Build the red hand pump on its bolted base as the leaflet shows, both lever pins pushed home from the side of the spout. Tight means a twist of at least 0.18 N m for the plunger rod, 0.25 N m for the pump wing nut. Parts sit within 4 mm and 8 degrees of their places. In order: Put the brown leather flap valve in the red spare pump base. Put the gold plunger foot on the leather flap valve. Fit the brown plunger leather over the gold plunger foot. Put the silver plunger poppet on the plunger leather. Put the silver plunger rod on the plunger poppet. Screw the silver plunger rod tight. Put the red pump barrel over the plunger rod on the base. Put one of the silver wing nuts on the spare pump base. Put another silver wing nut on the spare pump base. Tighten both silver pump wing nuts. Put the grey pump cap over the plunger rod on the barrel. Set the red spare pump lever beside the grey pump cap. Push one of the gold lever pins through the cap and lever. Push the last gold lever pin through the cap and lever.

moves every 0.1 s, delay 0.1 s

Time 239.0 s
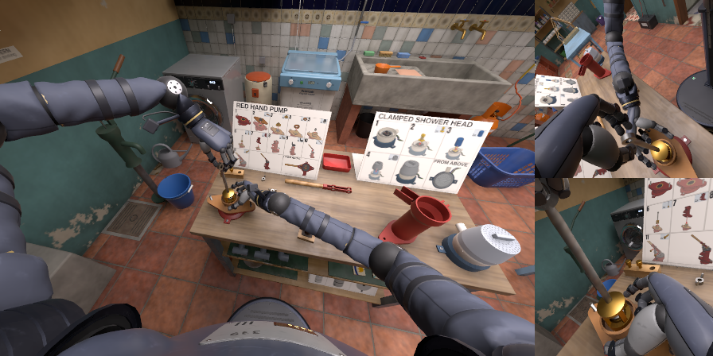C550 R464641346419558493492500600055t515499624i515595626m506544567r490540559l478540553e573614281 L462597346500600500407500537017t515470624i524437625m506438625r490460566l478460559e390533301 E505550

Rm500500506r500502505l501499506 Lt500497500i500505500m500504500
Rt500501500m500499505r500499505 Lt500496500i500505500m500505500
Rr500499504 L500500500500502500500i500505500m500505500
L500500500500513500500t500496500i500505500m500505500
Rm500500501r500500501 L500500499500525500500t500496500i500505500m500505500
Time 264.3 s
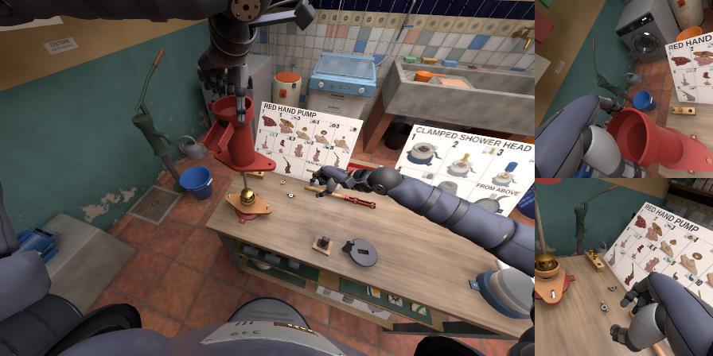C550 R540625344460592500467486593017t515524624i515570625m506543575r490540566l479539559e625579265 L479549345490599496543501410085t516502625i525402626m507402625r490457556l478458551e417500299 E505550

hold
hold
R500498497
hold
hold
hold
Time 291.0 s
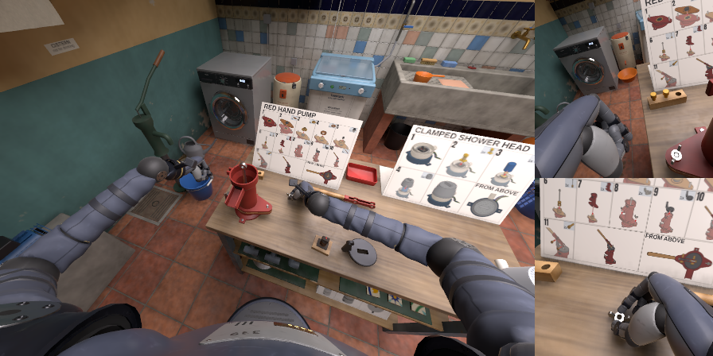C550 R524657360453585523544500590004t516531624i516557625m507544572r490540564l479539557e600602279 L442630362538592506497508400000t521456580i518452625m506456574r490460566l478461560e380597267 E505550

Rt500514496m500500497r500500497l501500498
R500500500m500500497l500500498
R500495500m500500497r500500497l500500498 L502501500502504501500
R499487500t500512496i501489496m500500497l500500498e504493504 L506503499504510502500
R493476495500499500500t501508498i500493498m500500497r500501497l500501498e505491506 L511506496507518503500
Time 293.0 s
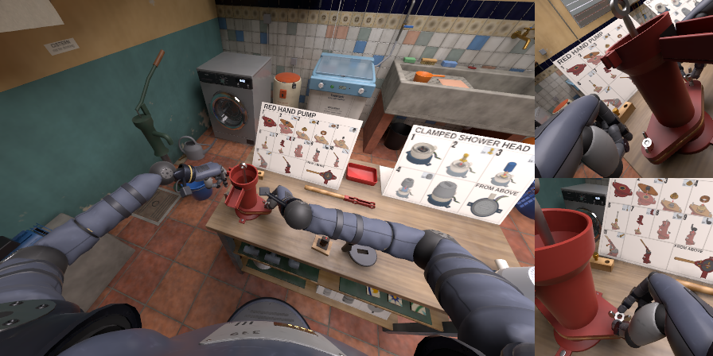C550 R499640340450585517533500594005t516531624i516558626m507545564r490543558l479541552e592603284 L456637357532594510428531438000t521456580i518452625m506456574r490460566l478461560e382596271 E505550

R500504499
R500505500
R500506500
R500506500
R500504500
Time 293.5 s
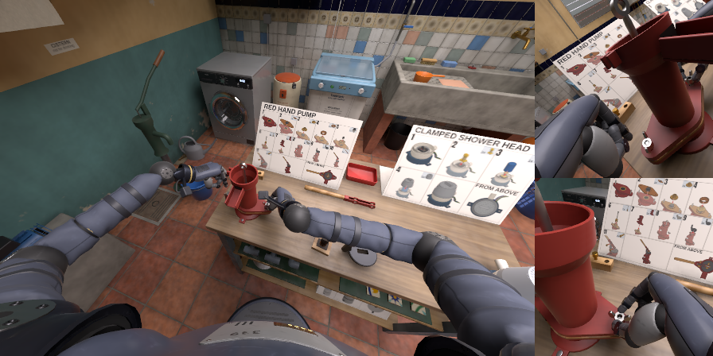C550 R499643340451585519533498594005t516531624i516558626m507545564r490543558l479541552e592604283 L456637357532594510428531438000t521456580i518452625m506456574r490460566l478461560e382596271 E505550

R500502500t500505499i501495499m500499501
R500501500t500502500i500499500m500500501
R500502500t500499500i500501500m500501500
Rt500498500i499502500m500501499
Rt500497500i499504500
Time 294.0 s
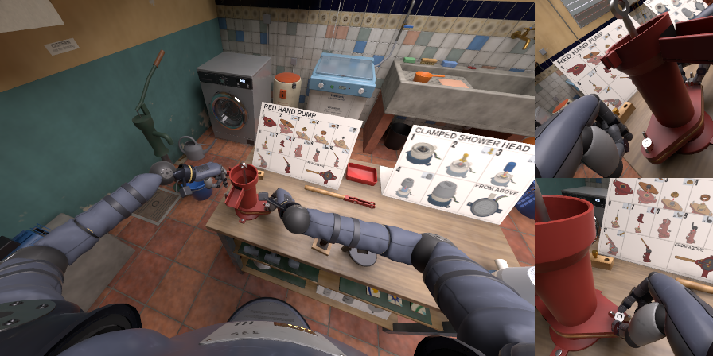C550 R499644340451585519533497594007t516530624i516558626m507545565r490543558l479541552e592605283 L456637357532594510428531438000t521456580i518452625m506456574r490460566l478461560e382596272 E505550

Rt500496500i499505500
Rt500495500i500508500m500498504r500500502l500498502
Rt500498500m500500504r500498506l500498503
Rm499499507l500499502
Rm499500504r500500503l500500502
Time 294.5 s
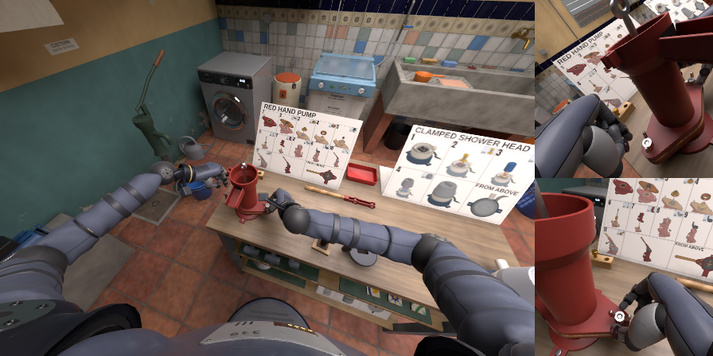C550 R499644340451585519533498594015t516525624i515566626m507544567r490542560l478540554e592605283 L456637357532594510428531438000t521456580i518452625m506456574r490460566l478461560e382596271 E505550

Rr500500502
R500498500m500500502r500500502l500500502
R500493500t499500500m500500502
R500487499501499498500m500500502l501500502
R498485496504497491500m500500502r500499501e495492512
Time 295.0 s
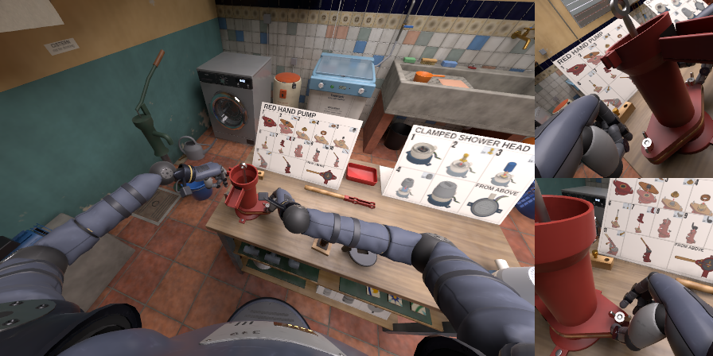C550 R499643340451585519533498594015t515526624i516568626m506544572r490541565l478540557e592604283 L456637357532594510428531438000t521456580i518452625m506456574r490460566l478461560e382596271 E505550

R496486493507495482500l501500502
R493490490509494476500 L500500500
R492494489509493474500
R494497491508494478500l500499501e478493517
R497498494506496484500
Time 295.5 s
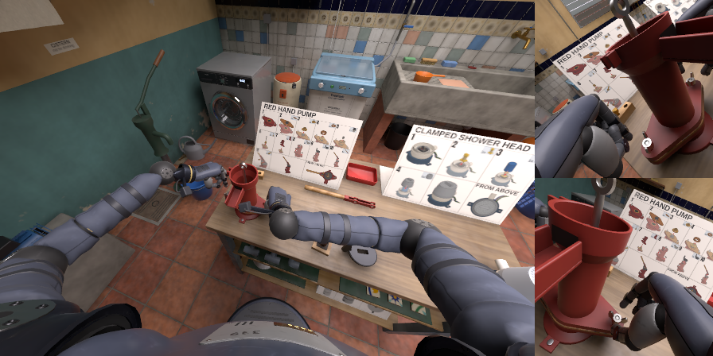C550 R498637336482594529517475595015t515526624i516568626m506544574r490540566l479540559e582600293 L456636357532594510428531438000t521456580i518452625m506456574r490460566l478461560e382596271 E505550

R499499496503498491500
hold
hold
R500500500500500500500
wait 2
Rt505502500i499502500m500500502
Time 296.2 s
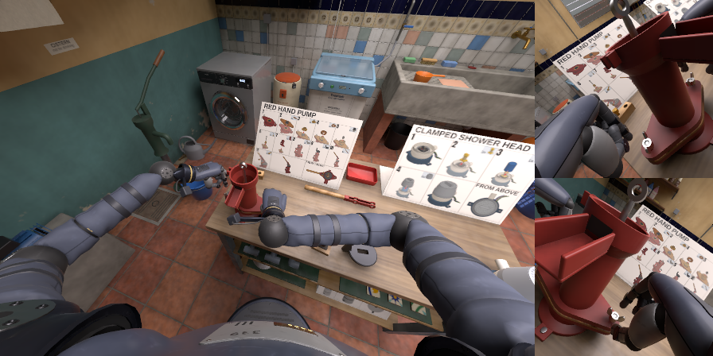C550 R497636334492594532512469594015t515526624i516568626m506544574r490540566l478539560e580599294 L456636357532594510428531438000t521456580i518452625m506456574r490460566l478461560e382596271 E505550

Rt529515497i500518500m499502517r500499505l501500501
Rt547534485i503551491m498527545r498509535l500500514
Rt546552469i508563479m496578544r494551554l492523540
Rt521559457i508549477m499599515r493595532l482564537
R500500500t495549461i509528479m500583483r492595497l481581510
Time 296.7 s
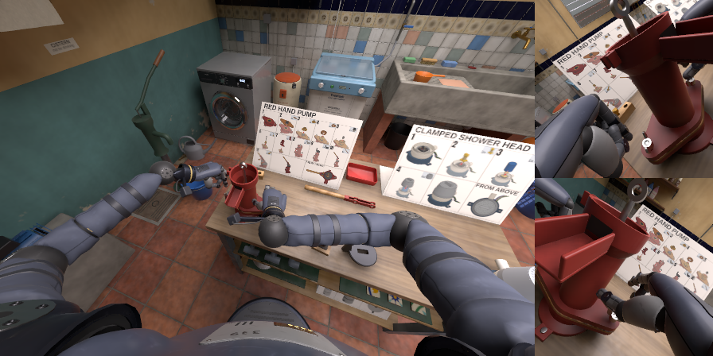C550 R498637334492595532511469595038t571568602i522630610m503613625r484586621l472560600e580599294 L456636357532594511428531438000t521456580i518452625m506456574r490460566l478461560e381596272 E505550

Rt483538471i505513488r498558477l486561487
R497497507t485521485i502502498m501510491l497522488 L499501502500501500500
Rt487504500i494478518m500481513r502496503l499505496
Rt490482511i490445529m499432520r503456521l502484510 L498503504
Rt485465512i492419522m501401489r506411505l510442510
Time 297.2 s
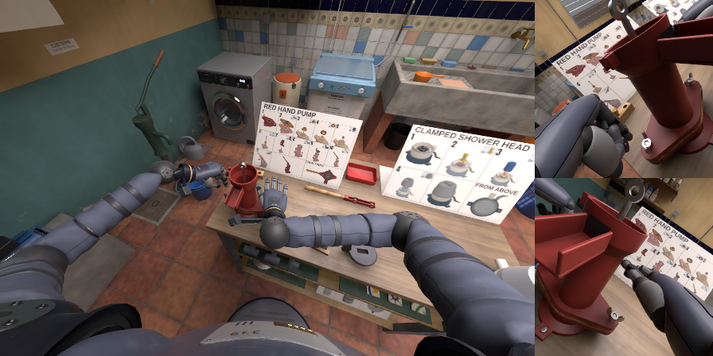C550 R497636334491594533511468594019t556601579i523630611m504639614r482639603l459619590e581599294 L456636357532594510427531439000t521456580i518452625m506456574r490460566l478461560e382596271 E505550

Rt474454503i497430508m502419459r507410466l517422482
Rt472461494i500459498m503459452r505443447l515441460
Rt479474494i501486497l510477464
Rt491489496i500498500l504497485
Rt497497498i501496499m500500497r500500496l501500494
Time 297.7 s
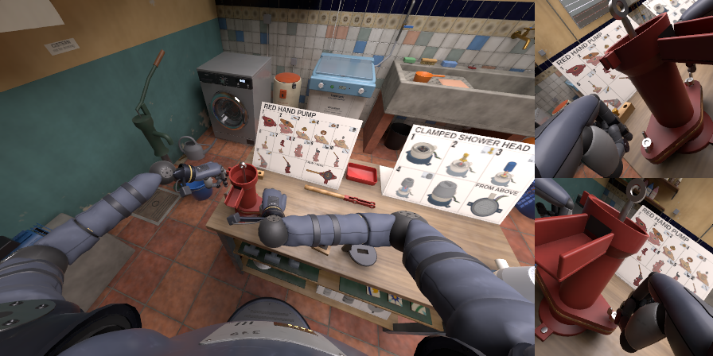C550 R497636335492594532512469594000t524546582i517552626m506544576r490540569l477539564e580599294 L456636357532594510427531439000t521456580i518452625m506456574r490460566l478461560e382596272 E505550

R500502500t498498499i500497499 L501501499
R500504499 L501504499
R500509500t498499499 L501509499
R500513500 L500513500
R500514500 L499514500
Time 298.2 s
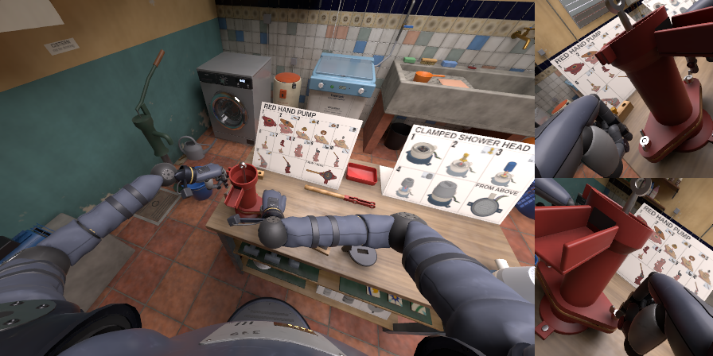C550 R497639335492594532512469594000t521544581i517548625m506544574r490540566l478539560e579600294 L456639357532594510427531439000t521456580i518452625m506456574r490460566l478461560e382597272 E505550

R500511500 L500511500
R498507502 L503506500
R494503506 L508502501
R492500510 L511500500
R493499513e493495506 L510500497
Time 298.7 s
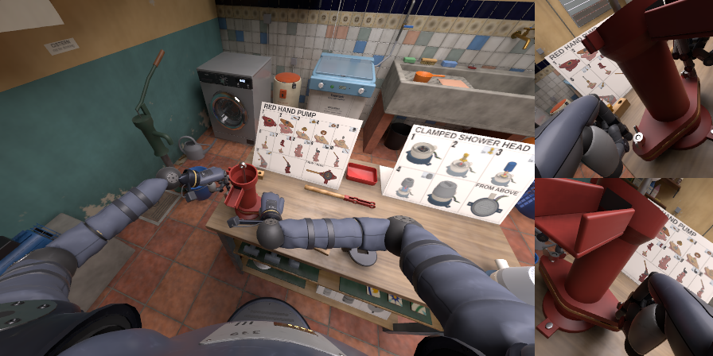C550 R495643337492594532512469594000t521544580i517548624m506544574r490540566l478539560e577602293 L459643357532594510427531439000t521456580i518452625m506456574r490460566l478461560e384600272 E505550

R497500513 L508500493
R502500513i500501501 L507500490
R506500511 L506500488
R511499508i499505502 L504500487
R514499504i499503501 L501500486
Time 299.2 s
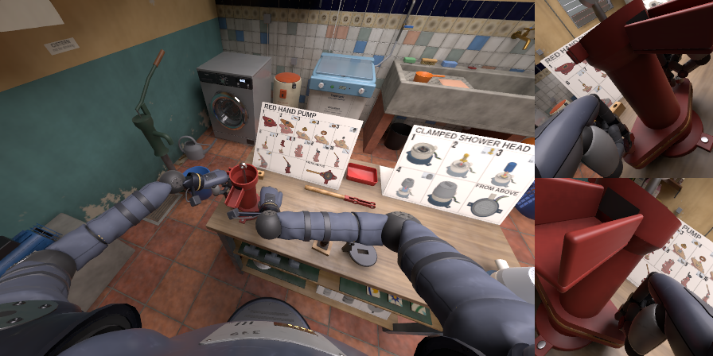C550 R496644342492594532512469594000t521544580i518544623m506544574r490540566l478539560e577600294 L462643353532594511427531439000t521456580i517451625m506456574r490460566l478461560e384600270 E505550

R514499500i499504501 L498500487i500502499
R514500496i499505502 L495500489i500503499
R514500492 L492500492i500504499
R511501489i499504501e511498497 L490500496
R507501487i499503501 L489500500
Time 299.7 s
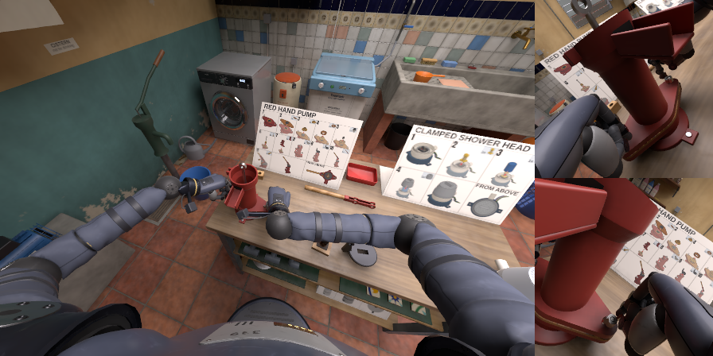C550 R502643341492594532512469594000t521544580i517551626m506544574r490540566l478539560e583600292 L460643348532594510427531439000t521456580i517451625m506456574r490460566l478461560e381598266 E505550

R502500488i500501500 L488500503i500504499
R497500488i500498500 L489500507
R493500489 L490500510i500504499
R489500492i501494499 L493499512
R486500497i501493498 L495500514
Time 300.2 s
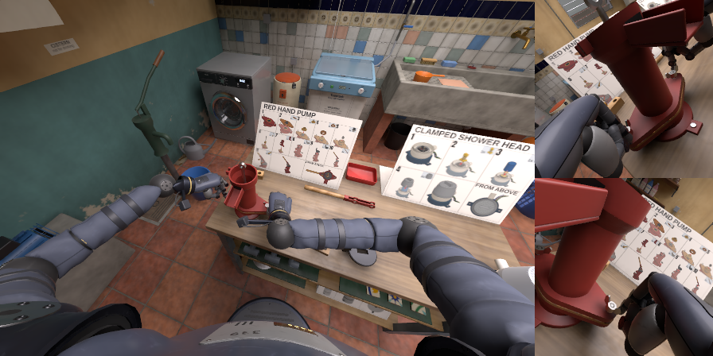C550 R501643335492594532512469594000t521544580i516556627m506544574r490540566l478539560e583601292 L455643352532594510427531439000t521456580i518456623m506456574r490460566l478461560e380597267 E505550

R484500501 L499500514
R482500504i501493498 L502500514i499496501
R478500507 L504500511i499495502
R479500512i500498499e486497508 L504500509i498492503
R488500514500499500500 L506501506i498491504
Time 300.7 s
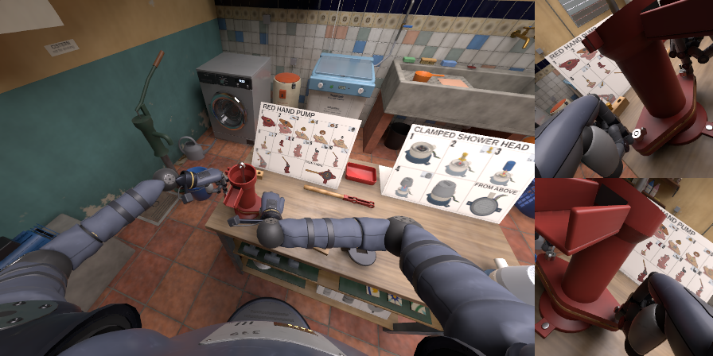C549 R495644338492594532512469594000t521544580i518543623m506544574r490540566l478539560e577602294 L456643357532594510427531439000t521456580i518457623m506456574r490460566l478461560e384599271 E505550

R500499514 L513500502i498493502
R508499512i499505502 L516499497
R512500510i499507503 L514499493i499494502
R516500507i499507503 L511499491i498494502
R516500503i499505502 L509499489i499494502
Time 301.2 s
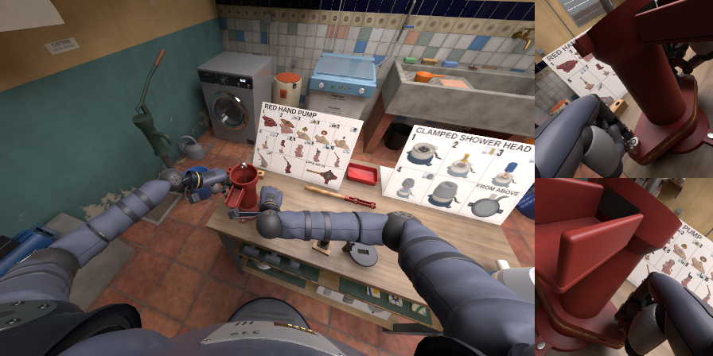C550 R496643343492594532511469594000t521544580i518545623m506544574r490540566l478539560e577600294 L461643356532594511427531439000t521456580i517450625m506456574r490460566l478461560e385600271 E505550

R516500499 L505500487i499499500
R514500495i499504501 L501500486
R512500492 L497500487i500505499
R510500489e509499497 L495500490i501507498
R506500487i499502500e506499497 L492500493
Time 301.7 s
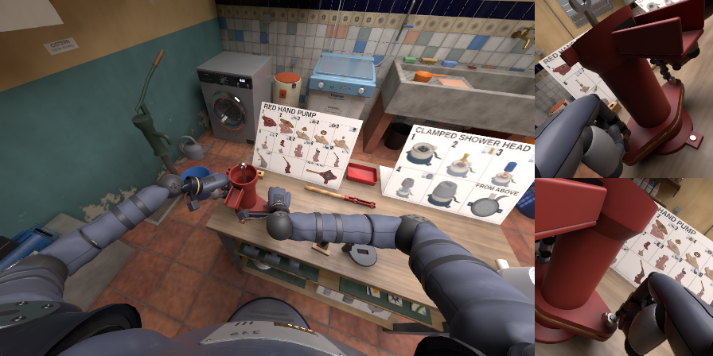C550 R503643340492594532512469594000t521544580i517549625m506544574r490540566l478539560e584599292 L461643349532594510427531439000t521456580i516447626m506456574r490460566l478461560e381599267 E505550

R501500487i499503500e502502497 L490500496i501505499
R496500488e497504498 L489500499i500503499
R491500490i500501500e493504501 L488500502i500503499
R487500493 L488500506
R485500497 L489500510i501505498
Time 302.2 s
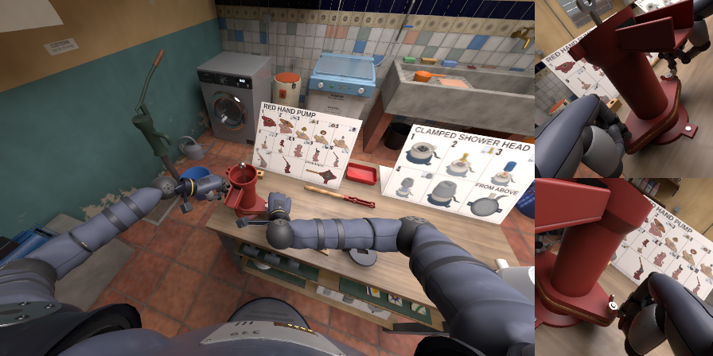C550 R501644336492594532512469594000t521544580i517549625m506544574r490540566l478539560e583600292 L457644349532594510427531439000t521456580i517450625m506456574r490460566l478461560e379597265 E505550

R484500502 L491499514
R485499507 L494500515i500503499
R486499510i499502501 L498500515
R491500512 L502500514i499498501
R497500514i499504501 L506500512
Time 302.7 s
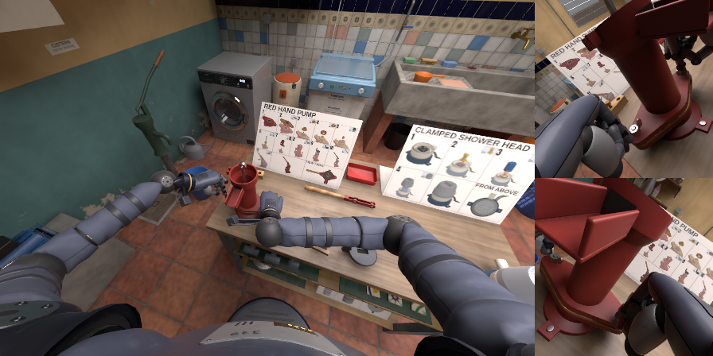C549 R494644338492594532511469594000t521544580i518546624m506544574r490540566l478539560e577602294 L455644355532594510427531439000t521456580i518457623m506456574r490460566l478461560e382598269 E505550

R501500511i499505502 L506500508i499497501
R501500506 L504499505
Ri499506502 Li499496501
Li499494502
Ri499504501
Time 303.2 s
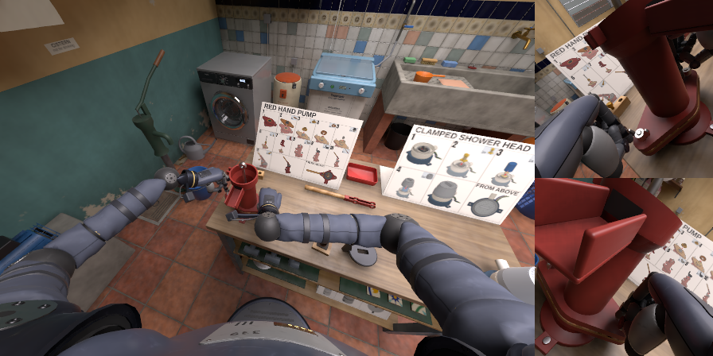C550 R494644341492594532511469594000t521544580i517547624m506544574r490540566l478539560e576601294 L456644357532594510427531439000t521457580i518456623m506456574r490460566l478461560e384599271 E505550

R503500503i499505502 L504500501i499493502
R506500507i499506502 L508500501i499496501
R510500508e508494502 L511500500i499495501
R513500505i499503501 L512500496
R514500500 L512500492
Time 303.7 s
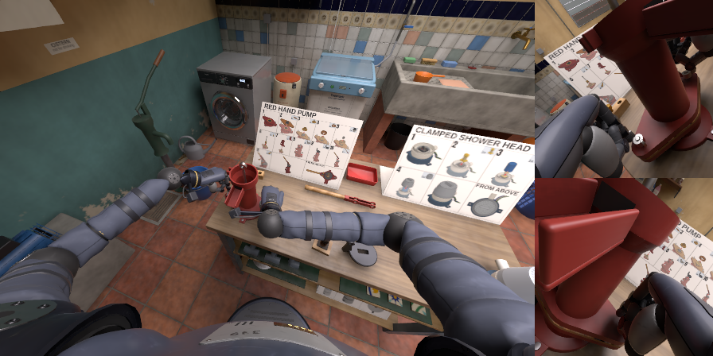C550 R498643343492594532512469594000t521544580i516554626m506544574r490540566l478539560e579600294 L460644357532594510427531439000t521456580i518455623m506456574r490460566l478461560e385600271 E505550

R514500496 L510500488
R512500492 L507500485i499494502
R510500490i501495499 L502501484i499494502
R506500488 L498501485i499495501
R503500488 L494500488i499499500
